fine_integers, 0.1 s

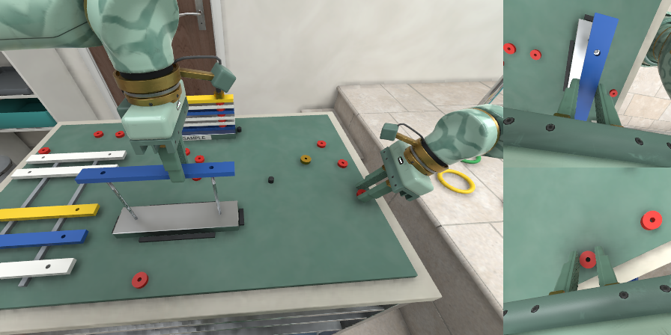R 457 -281 29, 13 46 -88, 97 -25 1, 24. L 419 94 174, -6 0 -100, -100 0 6, 24. Base. Head -4 46. Camera 175 -6 424, 69 -5 -73, -7 -100 0
45689,-28120,2911,-22083,-17110,-5660,2370,41915,9433,17445,21929,-21913,-633,2416,0,0,0,-671,8111

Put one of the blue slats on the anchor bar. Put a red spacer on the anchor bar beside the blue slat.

45679,-28127,2912,-22089,-17116,-5671,1844,41879,9529,16876,21934,-21919,-631,1506,-8,10,1,-678,8111
